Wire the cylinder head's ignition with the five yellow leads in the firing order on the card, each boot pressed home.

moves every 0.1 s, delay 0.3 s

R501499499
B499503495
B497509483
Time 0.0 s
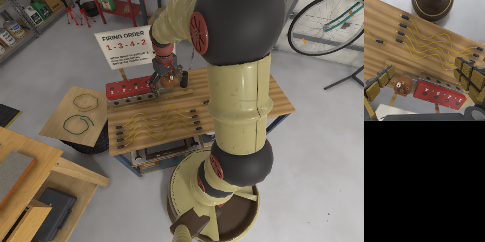C562 R484659381501600499421500438132e518532300

B495518467
B493527453
B491533441
B490537434
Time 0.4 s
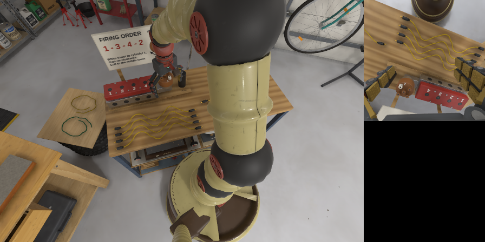C562 R484659380500600499421500438132e517532299

B490539431
B490538432
B491534438
B492529448
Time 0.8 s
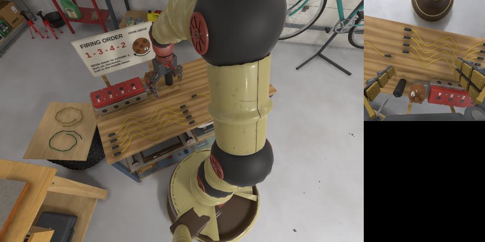C562 R484659381500600499421500438132e517532301

B494522462
B496512478
hold
hold
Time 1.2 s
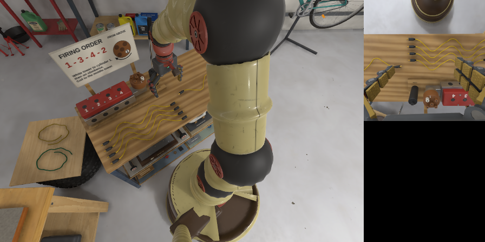C562 R485659381500600499421500438132e518532302

hold
hold
hold
hold
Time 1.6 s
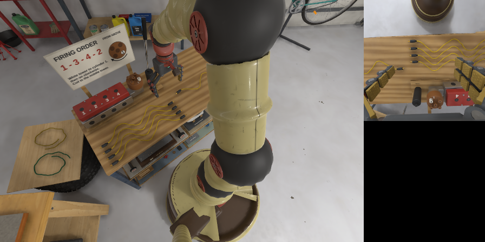C562 R484659381500600499421500438132e517532300

hold
hold
R501503502500504500460
R501509505500508500460
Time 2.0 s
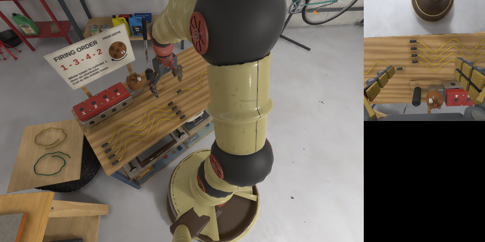C562 R484659381501600499421500438132e518532301

R500517511499515500460
R500524516499522499500
R500530519499525499460
R500532520500526500460
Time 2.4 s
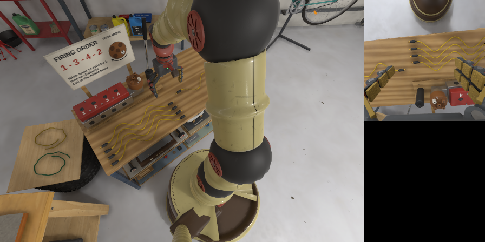C562 R484663384501600499414500449129e516533306

R500532520500527500460
R500531520501528499460
R500531520501528499460
R499532520501527500460
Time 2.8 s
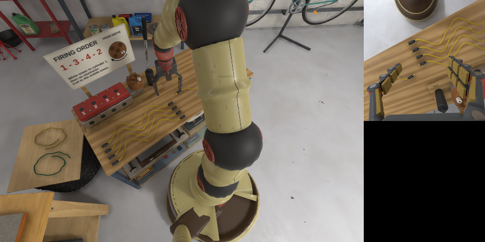C562 R484679393501600496400501491092e512540319

R499532520502527500460
R499532520502527500460
R499532520502528500467
R499531520503528500500
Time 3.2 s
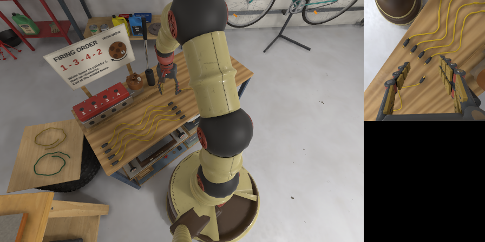C562 R484692401501600496404502528060e508549332

R500529519503525500500
R500526516503522501500
R500518511502517501500
R500510506502510501500
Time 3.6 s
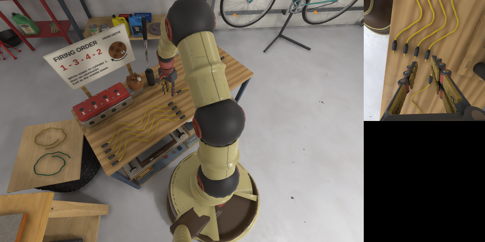C562 R483707411501600498425502566027e506559343

R499502503502505500500
hold
R499498499
hold
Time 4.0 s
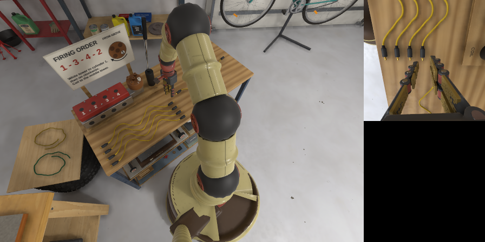C562 R483712414500600500435500576027e505564347

hold
hold
R500497498
R500496498
hold
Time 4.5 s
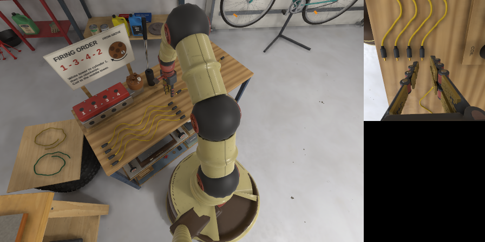C562 R483712414500600500435500576027e505564347

hold
hold
R499506497
R498514494500501500500
R497526491501502499500
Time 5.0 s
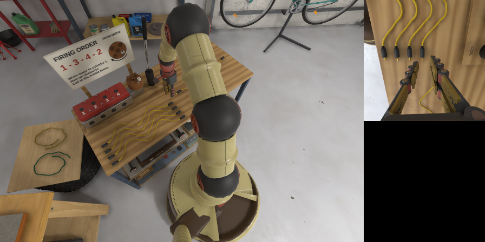C562 R483711414500600500435500576027e505564347

R496533490502502499500
R496534490501502499500
R497529494501502499500
R499522497
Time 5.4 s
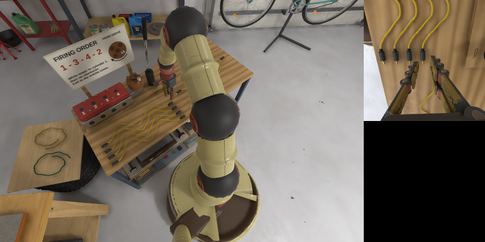C562 R482722411502600501437500577027e502569350

R501516497
R501509499
R501506499
R500502499
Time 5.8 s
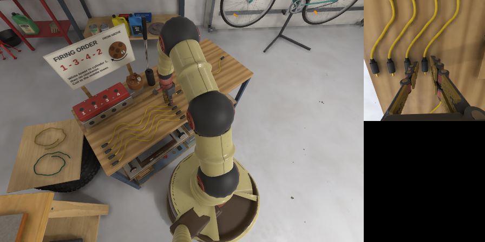C562 R481732409503600501438501579027e500576353

hold
hold
R500498499500500500473
hold
